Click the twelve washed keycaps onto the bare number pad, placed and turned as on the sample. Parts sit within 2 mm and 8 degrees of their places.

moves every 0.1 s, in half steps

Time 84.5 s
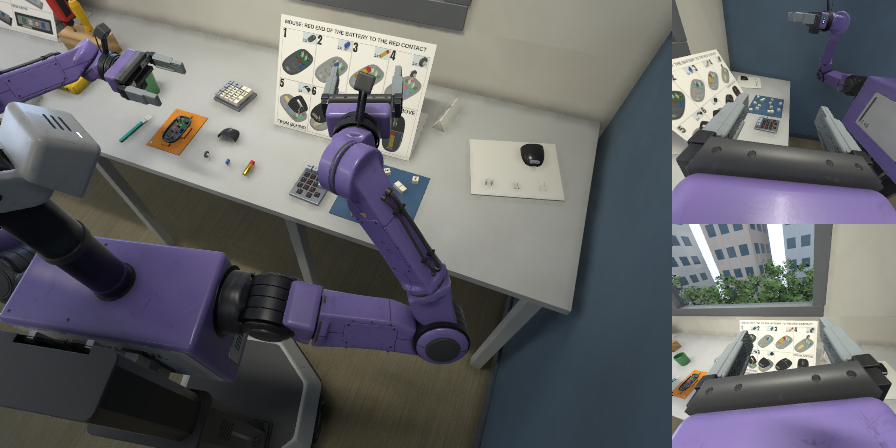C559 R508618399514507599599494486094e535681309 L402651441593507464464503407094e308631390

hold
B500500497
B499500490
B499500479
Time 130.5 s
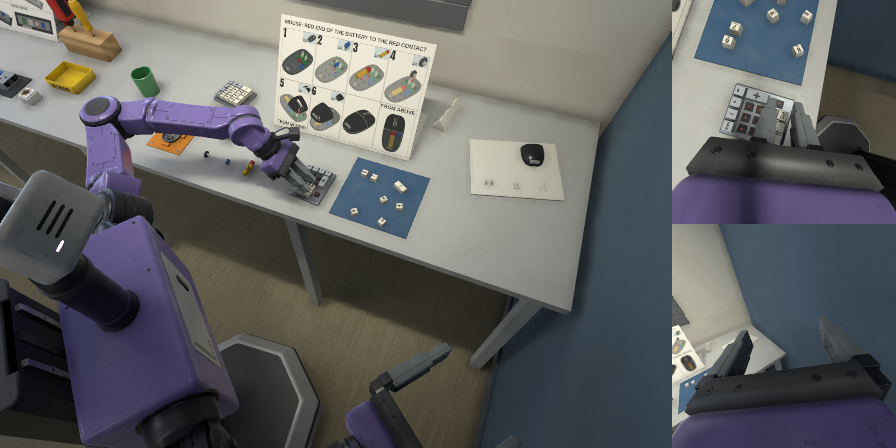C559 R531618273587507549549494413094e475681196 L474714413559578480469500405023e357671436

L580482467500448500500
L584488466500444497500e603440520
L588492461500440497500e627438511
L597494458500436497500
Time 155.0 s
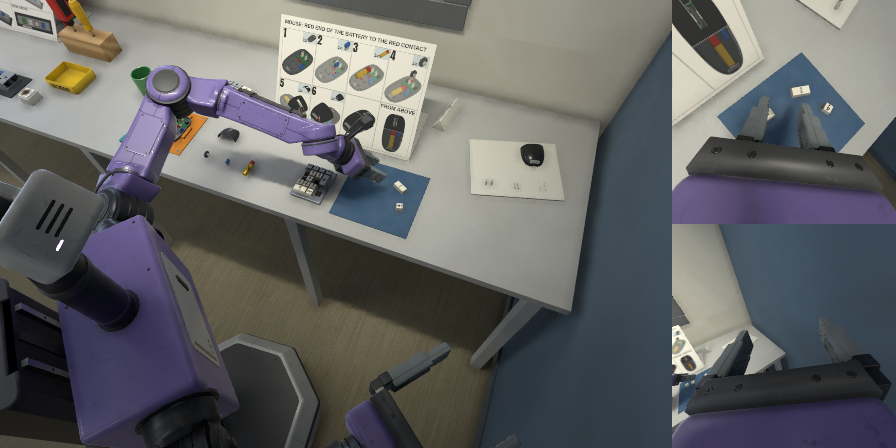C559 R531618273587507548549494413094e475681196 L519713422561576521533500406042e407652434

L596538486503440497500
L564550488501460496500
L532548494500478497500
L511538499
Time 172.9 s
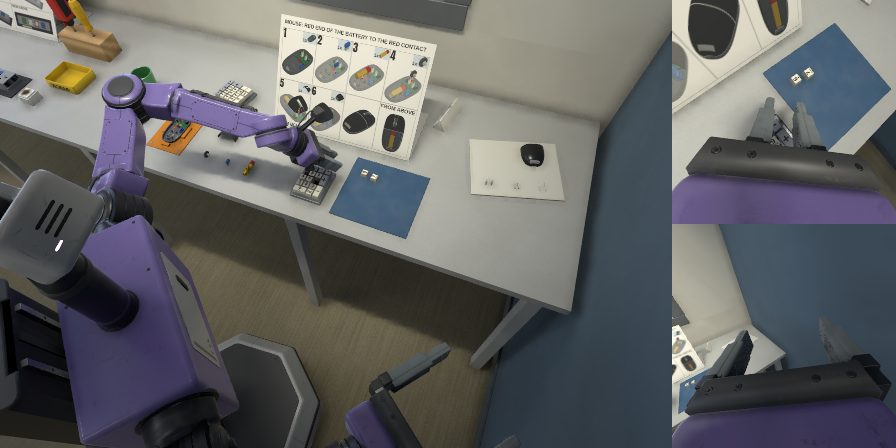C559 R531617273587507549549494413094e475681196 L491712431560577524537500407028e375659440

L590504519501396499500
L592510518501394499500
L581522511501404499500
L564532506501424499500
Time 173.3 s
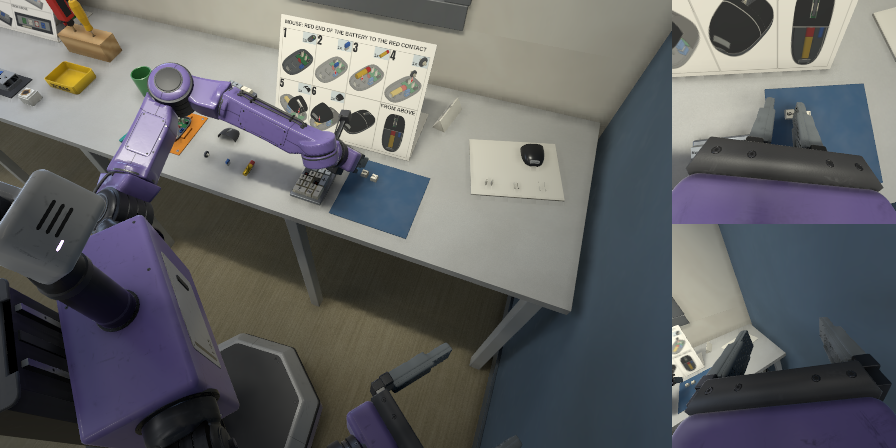C559 R531618273587507548549495413094e475681196 L506714433537577552582500442028e406650434

L538536502501450499500
L517532502
hold
L500510500
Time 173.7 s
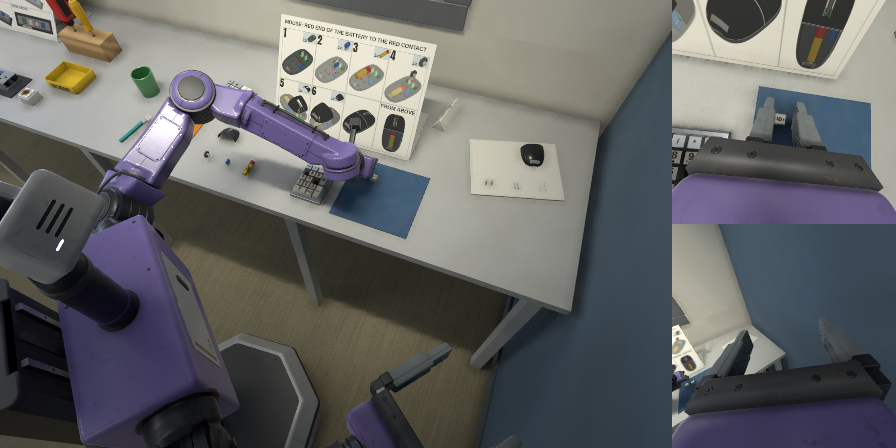C559 R531618273587507549549494413094e475681196 L509719434529576558590499456028e418651428

hold
hold
hold
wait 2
L499508501500500500495
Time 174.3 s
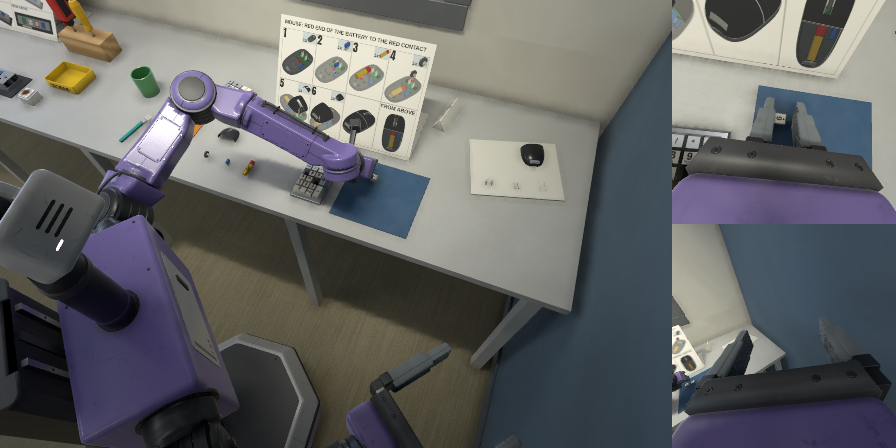C559 R531618273587507549549494413094e475681196 L509719433529576558590499456028e418651428

L497516500
L497520500
L499516499
L500510500
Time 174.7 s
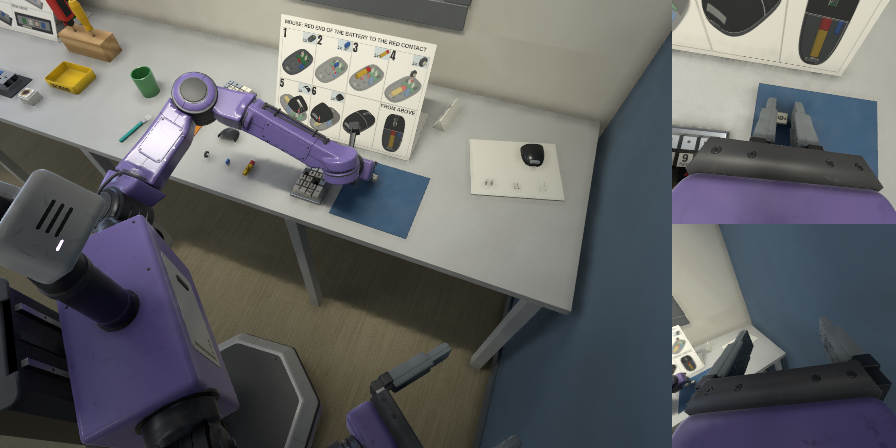C559 R531618273587507549549494413094e475681196 L509722433529576558590499456023e419652429

L500506500
hold
L500502500
hold
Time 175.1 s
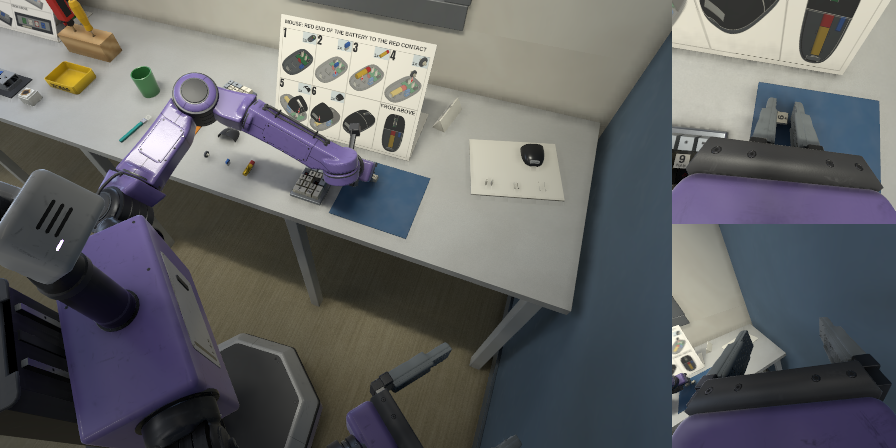C559 R531618273587507549549494413094e475681196 L509723433529576558590499456023e419653429

hold
L500500500500498500487
hold
hold
hold
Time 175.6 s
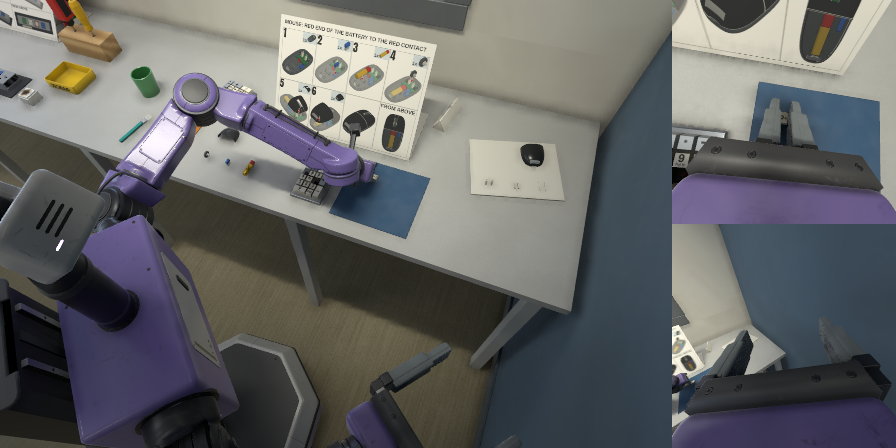C559 R531618273587507549549494413094e475681196 L509723433528576558590499457015e419653428

L500498500
L500488500500500500495
L497474500500504500500
L487450496500520500500
L474434490500540500500
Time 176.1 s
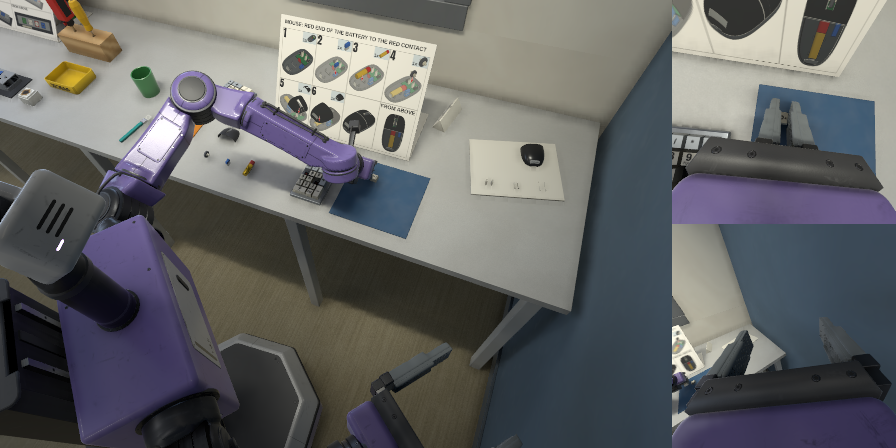C559 R531618273587507549549495413094e475681196 L509720433529576558590500456015e417651429

L452438484500570500500
L435452477500594500500
L426472474500608500500
L425484470500610500500
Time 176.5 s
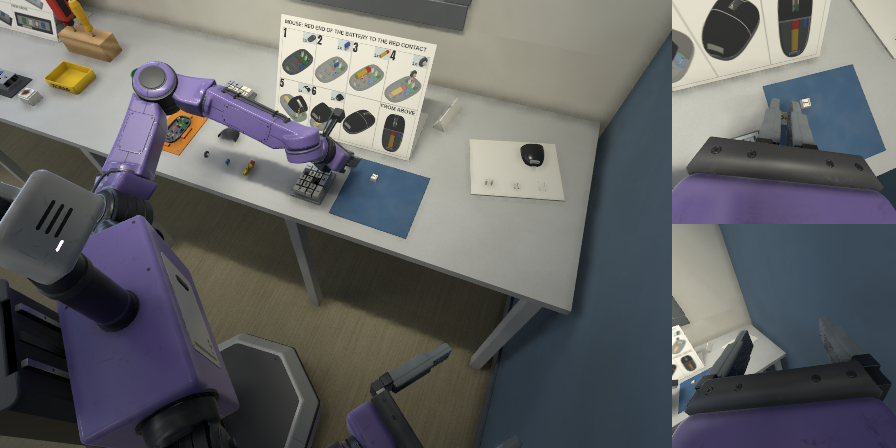C559 R531618273587507549549495413094e475681196 L499710430552576538558500419015e393652438

L432494471501600499500
L439498472500590497500
L445500475499580499500
L449504479499574499500
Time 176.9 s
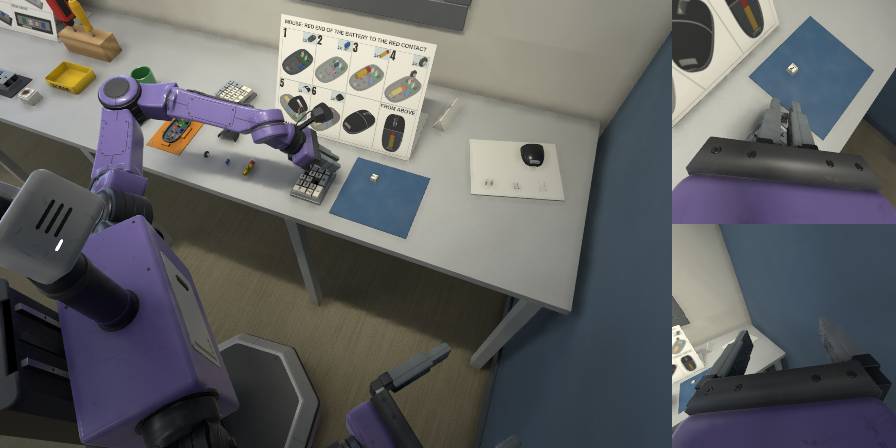C559 R531618273587507549549495413094e475681196 L488710426565576505508500400015e371661439

L452506481499568499500
L455510484499564499500
L461516487500554500500
L467522489500544500500
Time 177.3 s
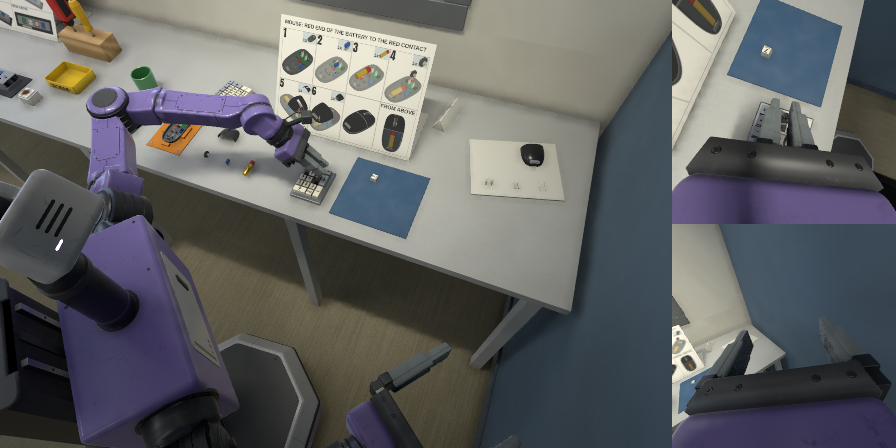C559 R531618273587507549549494413094e475681196 L481711423563576481471500404015e362666438

L478526491499530501500
L487526496
hold
L499510499500502500500
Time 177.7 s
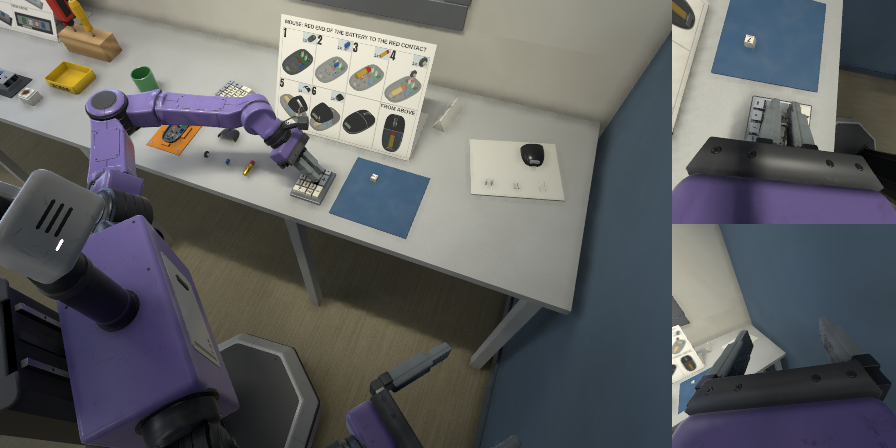C559 R531618273587507549549494413094e475681196 L478715422559576473459500409015e361668438

hold
hold
hold
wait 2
L499506501
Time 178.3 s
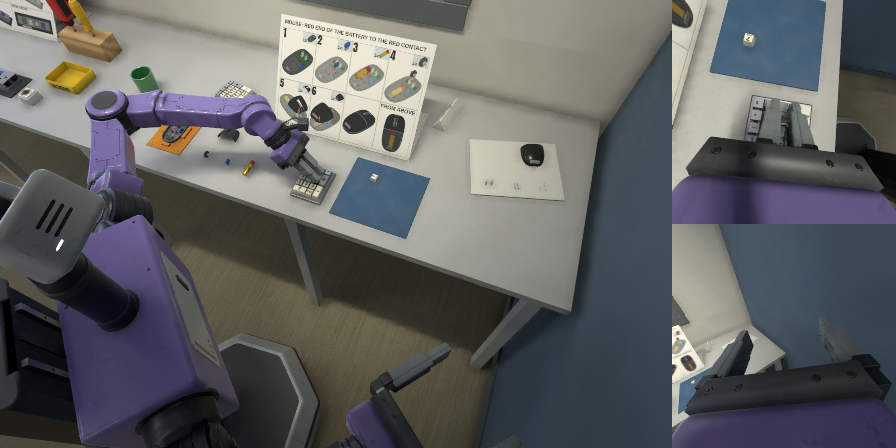C559 R531618273587507549549494413094e475681196 L478715422559576473459500409015e361668438

L499512501500502500500
L499516501
L501516501
L501512501
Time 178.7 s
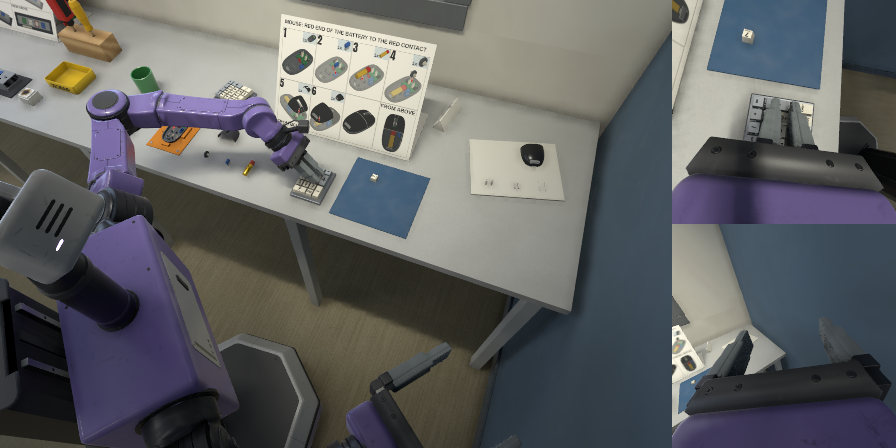C559 R531618273587507549549494413094e475681196 L478718422559576472458500409015e361668438

L500508500
hold
hold
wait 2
L500500500
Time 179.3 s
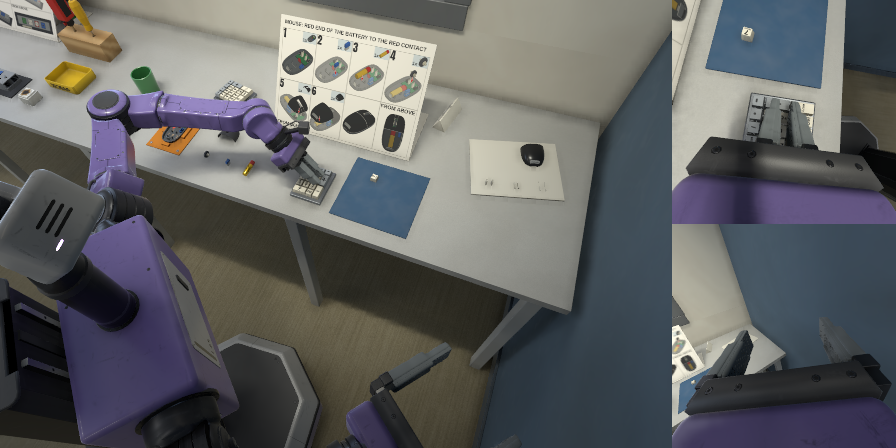C559 R531618273587507549549494413094e475681196 L478719422559576472458500409015e361668438

L500500500500500500510
L500500500500500500503
L500496500
L500490500
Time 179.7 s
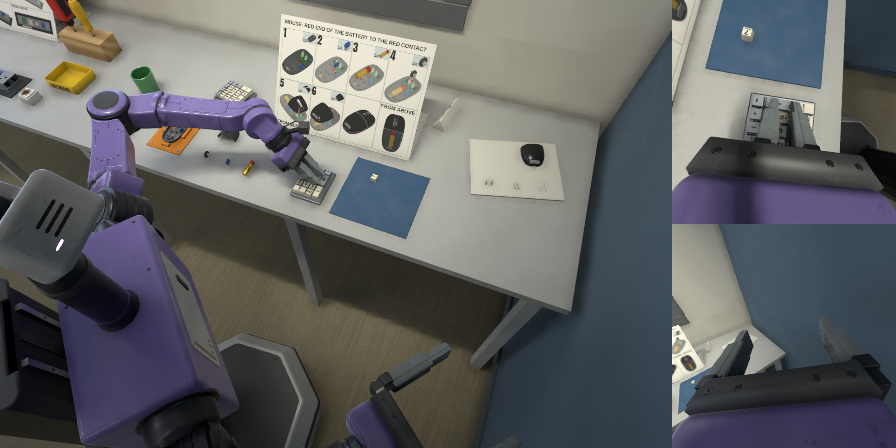C559 R531618273587507549549494413094e475681196 L478718422559576472458500409018e362668438

L500488500
L500490500
hold
hold
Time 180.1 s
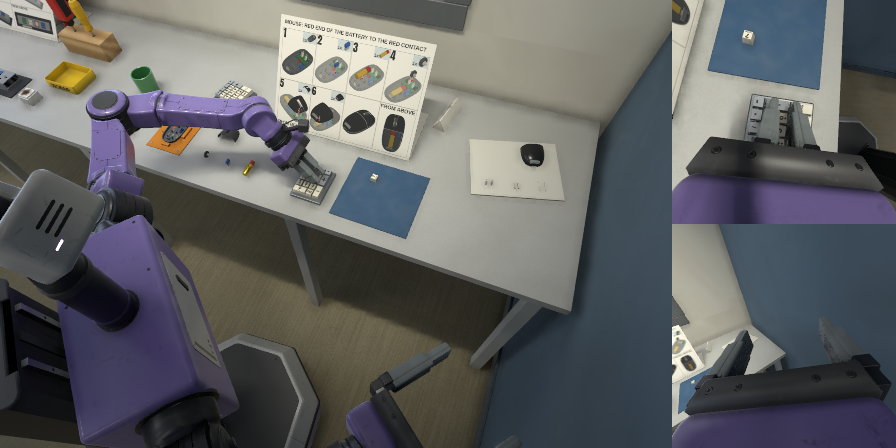C559 R531618273587507549549494413094e475681196 L478717422559576472458500409018e361668438

hold
L500500500500500500482
hold
hold
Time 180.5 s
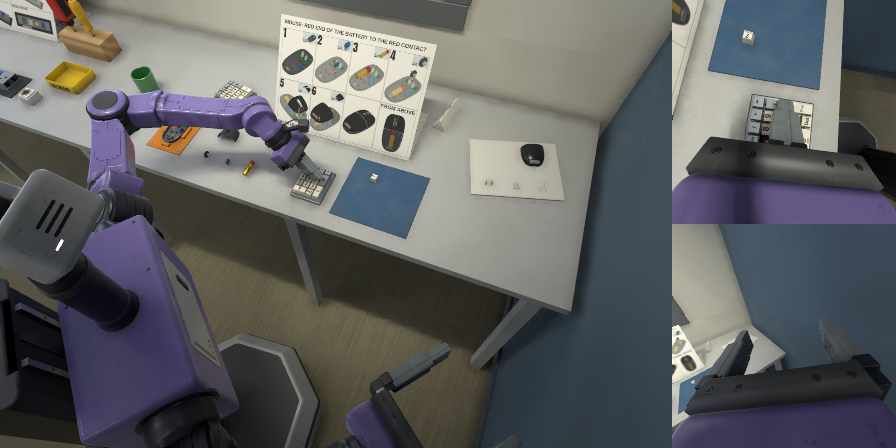C559 R531618273587507549549494413094e475681196 L478717422559576472458500409000e361668438

hold
L499504499
L499512499
L500520500
L500524500
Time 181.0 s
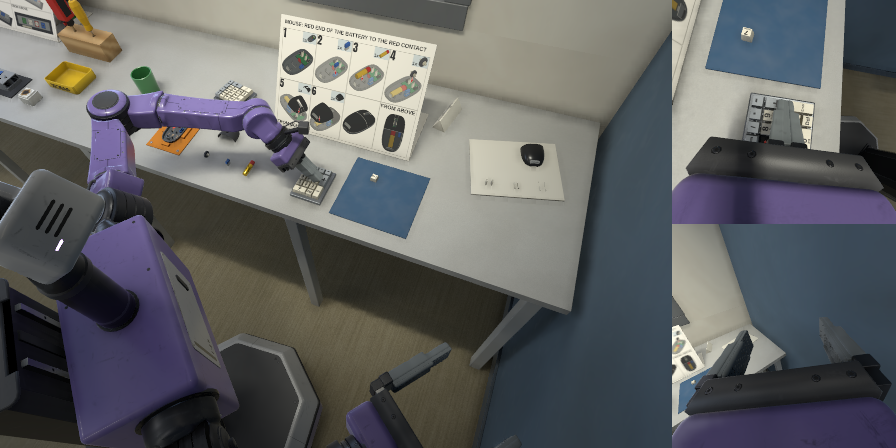C559 R531618273587507549549494413094e475681196 L478719422559576472458500409000e361668438

L500520500
hold
hold
hold
L501506501
